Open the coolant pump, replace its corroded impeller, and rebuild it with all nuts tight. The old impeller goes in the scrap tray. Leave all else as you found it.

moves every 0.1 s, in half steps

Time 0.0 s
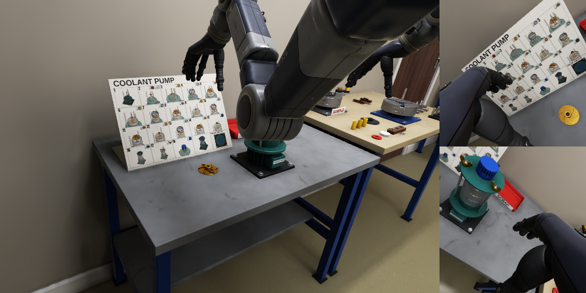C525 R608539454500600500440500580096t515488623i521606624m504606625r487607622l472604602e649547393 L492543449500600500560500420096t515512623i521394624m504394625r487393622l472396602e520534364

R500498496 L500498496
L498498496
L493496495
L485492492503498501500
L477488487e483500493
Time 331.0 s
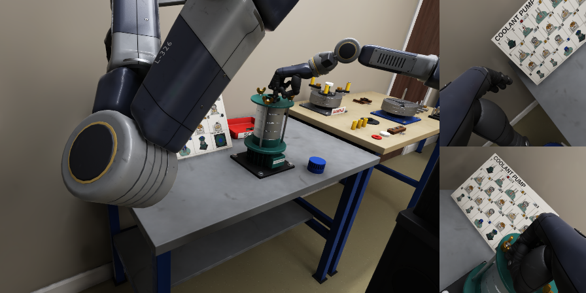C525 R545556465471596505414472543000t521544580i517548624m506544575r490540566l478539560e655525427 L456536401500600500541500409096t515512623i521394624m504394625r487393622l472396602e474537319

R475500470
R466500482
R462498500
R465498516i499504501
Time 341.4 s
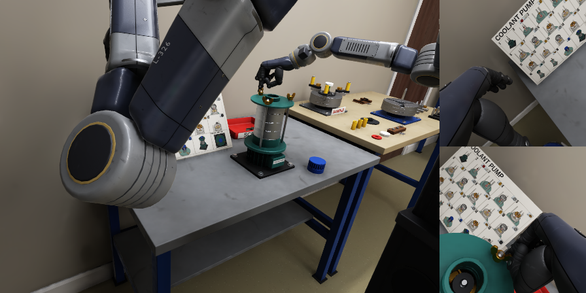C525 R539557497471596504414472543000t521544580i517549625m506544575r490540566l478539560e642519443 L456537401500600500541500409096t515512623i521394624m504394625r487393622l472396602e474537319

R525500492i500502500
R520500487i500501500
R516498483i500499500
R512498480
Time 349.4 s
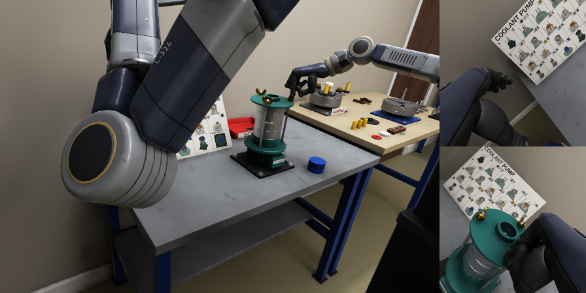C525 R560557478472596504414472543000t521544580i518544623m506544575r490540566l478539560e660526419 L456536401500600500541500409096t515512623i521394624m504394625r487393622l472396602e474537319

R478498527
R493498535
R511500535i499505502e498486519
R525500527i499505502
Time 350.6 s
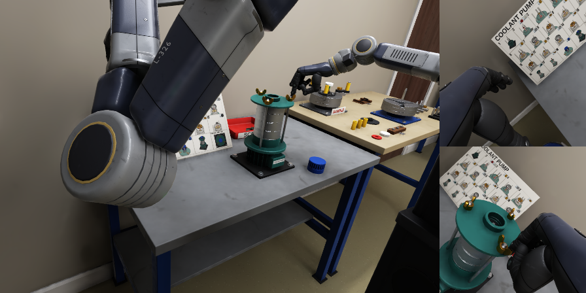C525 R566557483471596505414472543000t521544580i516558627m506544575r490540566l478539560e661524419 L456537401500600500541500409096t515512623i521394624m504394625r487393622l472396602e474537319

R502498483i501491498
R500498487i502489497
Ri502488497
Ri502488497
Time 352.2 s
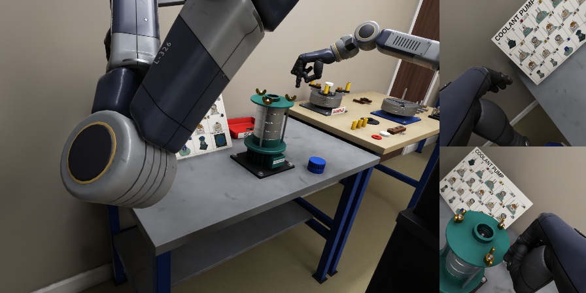C525 R565545485472596505414472543000t521543580i518544623m506544575r490540566l478539560e662519424 L456537401500600500541500409096t515512623i521394624m504394625r487393622l472396602e474537319

R501472497i499502501
hold
Ri499502501
hold
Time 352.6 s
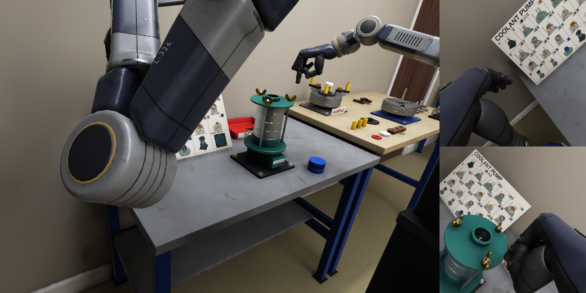C525 R565543485472596505414472543000t521544580i518546624m506544575r490540566l478539560e662518426 L456537401500600500541500409096t515512623i521394624m504394625r487393622l472396602e474537319

Rt500501501i500503501
Rt499500513i499514504m499500508
Rt497486535i500535505m499506528
Rt495458541i503542502m499532545
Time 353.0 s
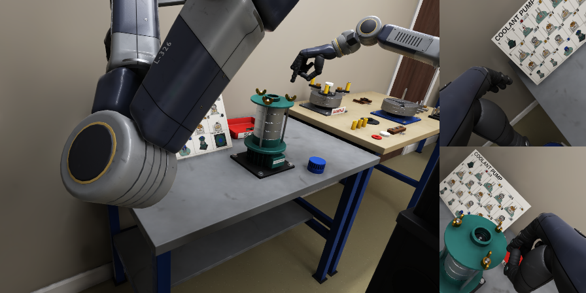C525 R565543485471596505414472543006t519538607i517571629m505546596r490540566l478539560e662518426 L456536401500600500541500409096t515512623i521394624m504394625r487393622l472396602e474537319

Rt495447527i504537498m501555539l501500500
Ri503527495m502548519
Rt499481497i503514496m501531503
Rt500493498i503506498m500514499
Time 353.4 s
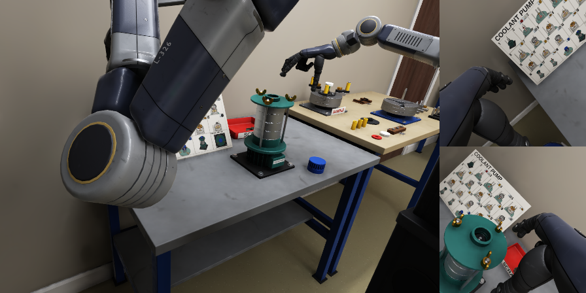C525 R565544485471596505414472543096t515491624i521603625m507600626r490540566l478539560e662518426 L456537401500600500541500409096t515512623i521394624m504394625r487393622l472396602e474537319

hold
R504498498t500503501i502500500m500498500
R529500487500500496500t500516501i501492500m500488500
R569506471498500492500t500516501i500491500m500487500
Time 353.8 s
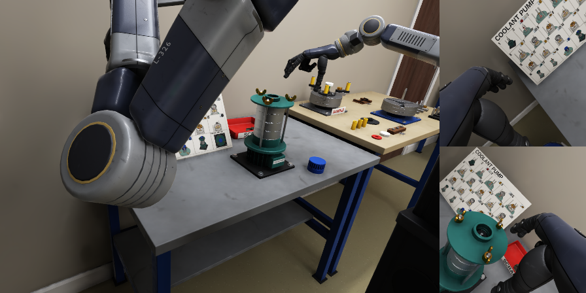C525 R570544483474596504413474543083t515498625i524596626m506597625r490540566l478539560e664518424 L456537401500600500541500409096t515512623i521394624m504394625r487393622l472396602e474537319

R588524461499500489500t500511500i500492499m500488500
R588546461498500488500i500498499m500495500e530504428
R574568469497500486500i500496500m500496500e520508438
R555586476496500488500e506516450
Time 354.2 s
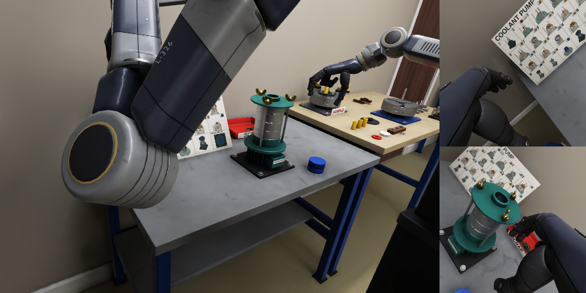C525 R586553476481598504412482544070t515505624i523591625m506590625r490540566l478539560e670519408 L457536401500600500541500409096t515512623i521394624m504394625r487393622l472396602e474537319

R538598483496500488500
R528602488497500486500
R518606491497498486500
R510606493498498488500e481524498
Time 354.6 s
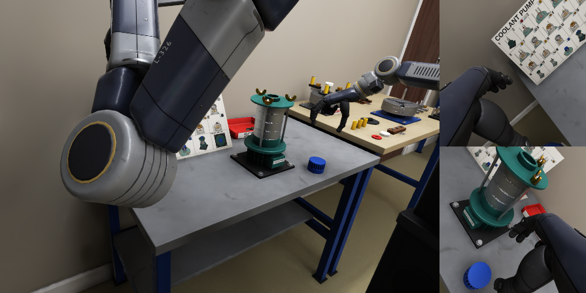C525 R593579474492600500410492543068t515505624i523588626m506588625r490540566l479539560e668525402 L456537401500600500541500409096t515512623i521394624m504394625r487393622l472396602e474537319

R504608495500500487500e479524504
R501606497500500487500e475526508
R498584496500500491500e475522508
R499552498499500494500
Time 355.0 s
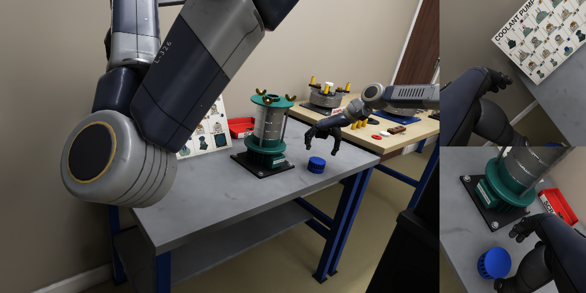C525 R594600473500600500410500543068t515505624i523588626m506588625r490540566l479539560e663530403 L456536401500600500541500409096t515512623i521394624m504394625r487393622l472396602e474537319

R502524499
hold
hold
R499498498
hold
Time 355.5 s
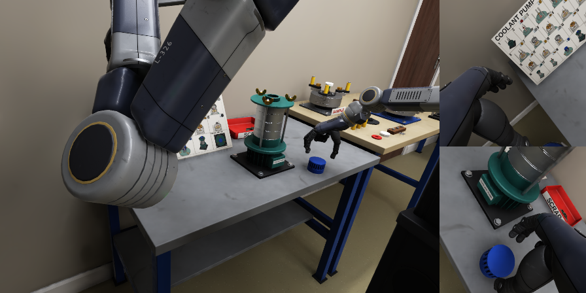C525 R594602473500600499410501543068t515505624i523588626m506588625r490540566l479539560e661531404 L456536401500600500541500409096t515512623i521394624m504394625r487393622l472396602e474537319

R500516500
R501540502503500501500
R499546503
R500538500
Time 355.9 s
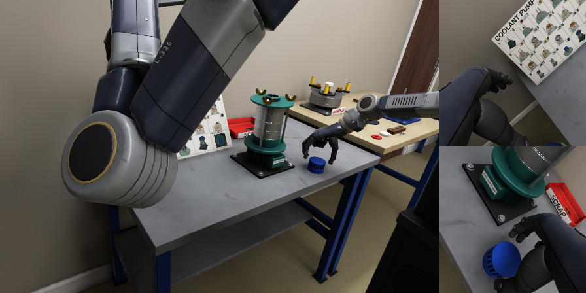C525 R594609474500600500410500543068t515505624i523588626m506588625r490540566l479539560e659534404 L456537401500600500541500409096t515512623i521394624m504394625r487393622l472396602e474537319

R502522499
hold
R499500498
Rt500502500m500498500
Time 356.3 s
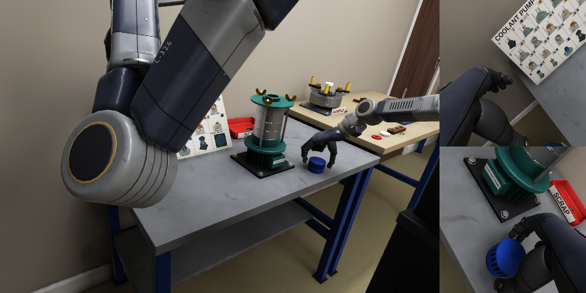C525 R594612474500600501410500543068t515505624i523588626m506588625r490540566l479539560e657535404 L456536401500600500541500409096t515512623i521394624m504394625r487393622l472396602e474537319

Rt500510500i500491500m500490500
Rt500512500i500489500m500488500
Rt500511500i500489500m500488500
Rt500502500i500500499m500499500
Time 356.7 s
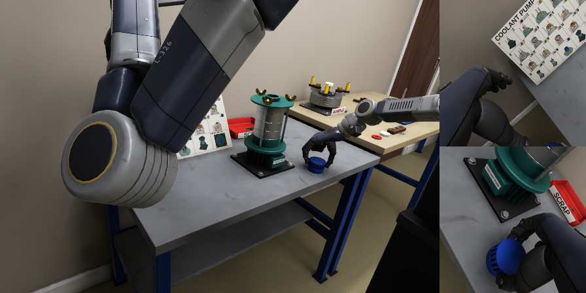C525 R594612474500600501410500543053t515512625i523580626m506580625r490540566l479539560e657535404 L456537401500600500541500409096t515512623i521394624m504394625r487393622l472396602e474537319

Rt501526496i499491499m500489497r500500498l500501498
Rt504547485i498480496m499479493r500500497l501500497
Rt506555476i498473493m499472489r500500497l501501497
Rt505553477r500500497l501501497
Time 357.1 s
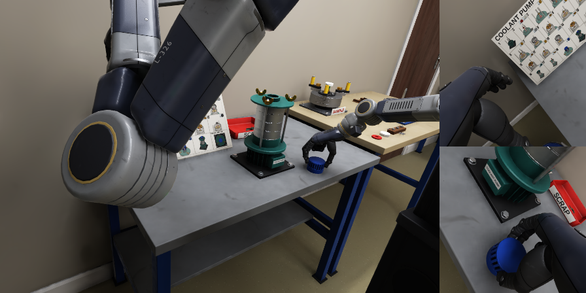C525 R594612474500600501410500543049t516516624i524579625m505580625r490540563l479539557e657535404 L456537401500600500541500409096t515512623i521394624m504394625r487393622l472396602e474537319

Rt505555474i497469491m500468487r500500497
Rr500500497l500500498
Rt505554475m499468488r500500497l500500498
Rt505551478i497472493m499470489l500500498
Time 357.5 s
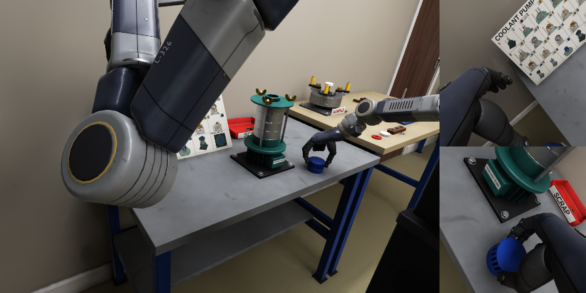C525 R594612474500600501410500543049t515516624i524579625m505580625r490540559l479540554e657535404 L456537401500600500541500409096t515512623i521394624m504394625r487393622l472396602e474537319

R502498499t505546483i497475494m500473491r500501497l500501498
R502476499t503539488i497479496m501477493l500501498
R502444499t502531492i497484497m500481495r500501497l500501498
R501418497t502526494i498486498m500484496r500501498l500501498e531470504
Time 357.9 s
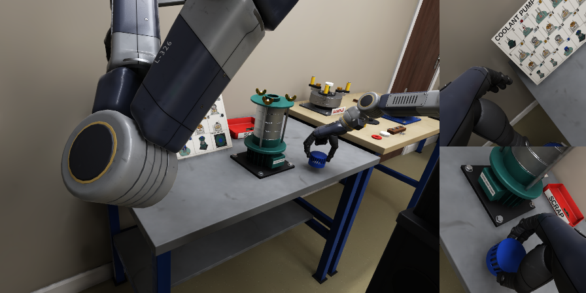C525 R594604474500600501410500543050t515514624i524579625m506580625r490541556l478541551e659533403 L456537401500600500541500409096t515512623i521394624m504394625r487393622l472396602e474537319

R501400497t502528494m500483496
R501392497500498500500t503538489i498481497m500479494r499502500
R500392500t505551480i497473494m499472490
R497392499t506557474i497470492m499469488l500500501
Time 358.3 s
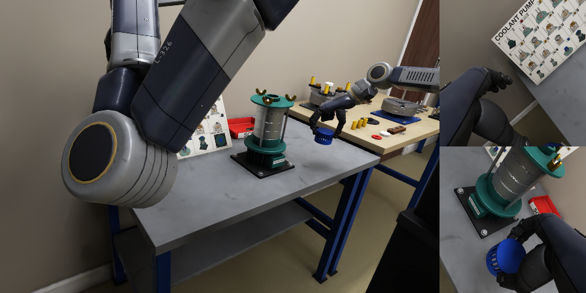C525 R594580474500600501410500543049t515514624i524578625m505579625r490543556l478542550e667525405 L456536401500600500541500409096t515512623i521394624m504394625r487393622l472396602e474537319

R493392499498498501500e524458528
R484394499e520456539
R476396501500498500500t506555475i497471492m501470488e510458546
R461400502t505551479i497474493m501472490e500460556
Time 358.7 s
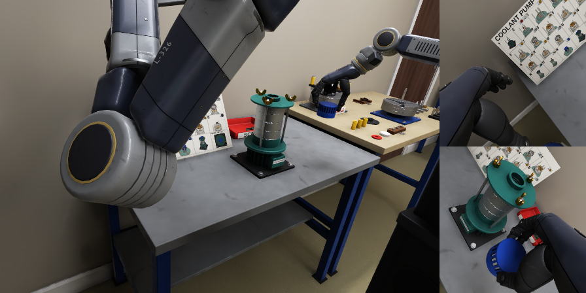C525 R589557475500600501409500542049t515515624i525578625m506579625r490543556l478542551e671516412 L456536401500600500541500409096t515512623i521394624m504394625r487393622l472396602e474537319

R446408505500498500500t504546483i497477494m500475491l501500500e489460571
R428428508t503539488i497481496m500479494r500501499l500500499e473466584
R411450510500498500500t502531492i497485497m500483495e458472589
R400472511t502526495i498488498m501486496e442478588
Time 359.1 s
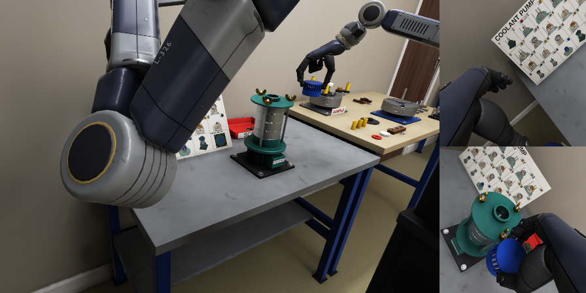C525 R572543477501600500408501540050t515514624i524578625m506579625r490544555l477542550e665508430 L456536401500600500541500409096t515512623i521394624m504394625r487393622l472396602e474537319

R395488511m501485496l501500500e431488580
R394496512501498502500t503537490i498483497m500481494e423492573
R395500511t505551481i497475494m500474491r500499501l501500501e419492566
R420506507t506557474i497471492m499470488e435496545
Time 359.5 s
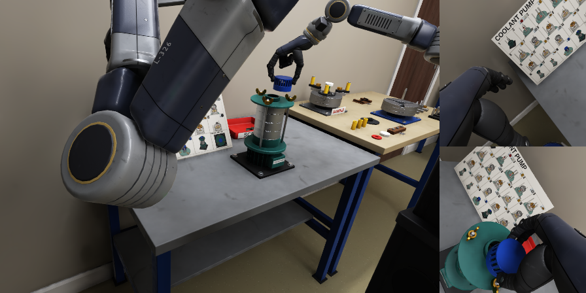C525 R549543480501600500408501539049t515514624i524578625m506578625r490543556l478542551e648506447 L456537401500600500541500409096t515512623i521394624m504394625r487393622l472396602e474537319

R456514502t506557474e463506519
R485512501e485506506
R499506498t506556475
R504500498t505553477i497472492m501471489
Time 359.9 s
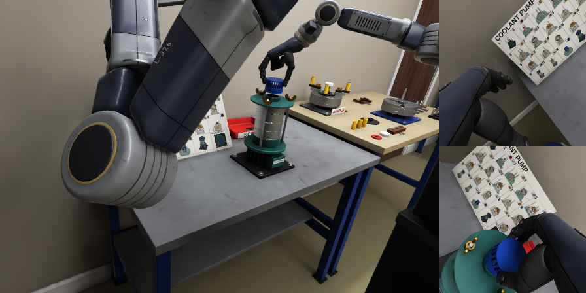C525 R545545480500600500408500539049t516515624i524578625m505579625r490543556l478542551e643506449 L456536401500600500541500409096t515512623i521394624m504394625r487393622l472396602e474537319

Rt504547482i497476494m501475491r500501499l500500499
Rt503540487i497480496m501479493r500501498l500501499
R501506497t502533492i498484497m500482495
R503514496t501527494i498487498m500485496
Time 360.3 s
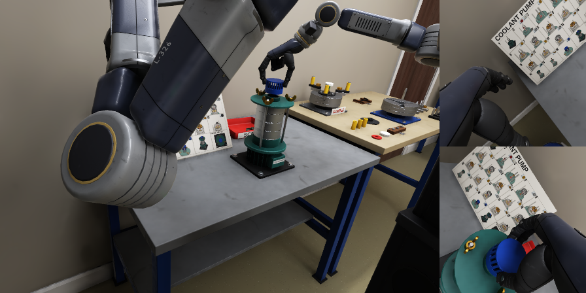C525 R545546480500600501408500539050t515514624i524578625m506579625r490544555l478543550e644507449 L456537401500600500541500409096t515512623i521394624m504394625r487393622l472396602e474537319

R504516498l500499500
R502514499t502532493i498486498m500484496r500500501l501499501
R502514499t504545485i497479495m500477492r500499501
R501514497t506556476i497472493m499471489
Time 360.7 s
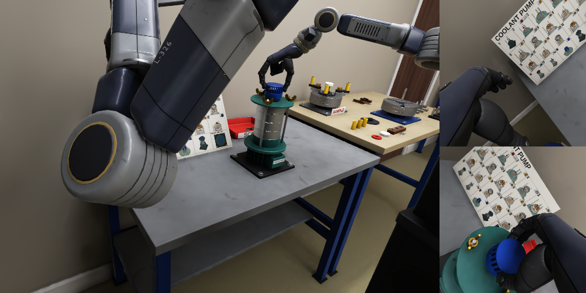C525 R545549480500600501408500539049t515514624i524578625m506578625r490543556l478542551e644509448 L456537401500600500541500409096t515512623i521394624m504394625r487393622l472396602e474537319

R501512497t506557474i497471492m499470488
R502512499t506557474
R504508498
Rt505555476
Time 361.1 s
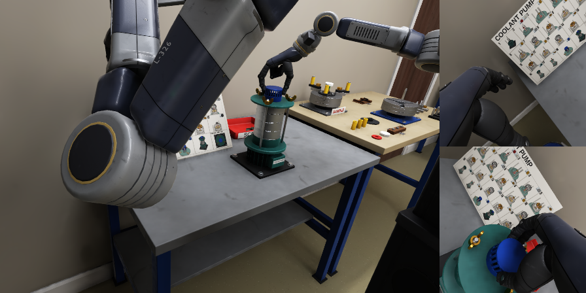C525 R546551480500600501408500539048t516515624i524578625m504579625r490543556l478542551e644510447 L456537401500600500541500409096t515512623i521394624m504394625r487393622l472396602e474537319

R501500497t505551480i497474494m501473490
Rt503544485i497478495m502476492r500501499l500501499
Rt502536490i498482497m502480494
R502504499t501528494i498486498m501484496
R502512499t501529494
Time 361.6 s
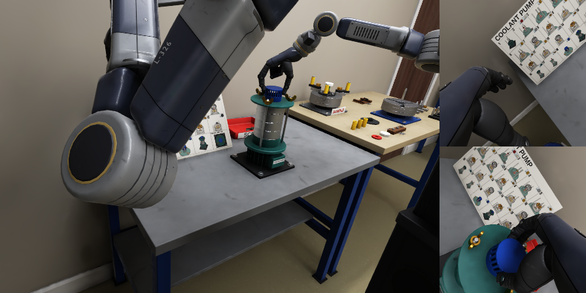C525 R545552480500600501408500539050t515514624i524578625m506579625r490544555l478543550e644510447 L456537401500600500541500409096t515512623i521394624m504394625r487393622l472396602e474537319

R504518498t502533492i498484497m500483495l500499501
R504524498t504546484i498478495m500477492r500499501
R502524499t506557475i497471492m499470488
Rt506557474i497471492
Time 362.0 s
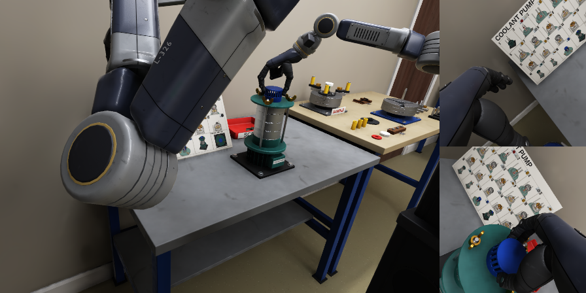C525 R545552480499600501408499540049t515514624i524577625m506578625r490543556l478542551e644511447 L456536401500600500541500409096t515512623i521394624m504394625r487393622l472396602e474537319

Rl501500500
R504522498499498498500t507557474m500471489
R504516498t507556475i497472492
R502508499t506553478i497474493m501473491
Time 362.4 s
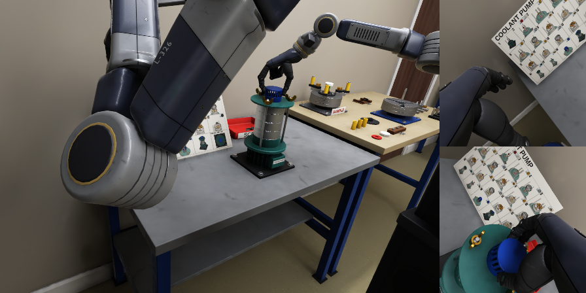C525 R545552480500600501408499539048t515515624i524577625m504578625r490543556l478542551e644511447 L456537401500600500541500409096t515512623i521394624m504394625r487393622l472396602e474537319

R502500499t505550481i497475494m501475492e502492504
R504492498t504547484i498478495m501477493
R504490498t504543486i498479496m501478494
Rt503538489i498482496m501480494
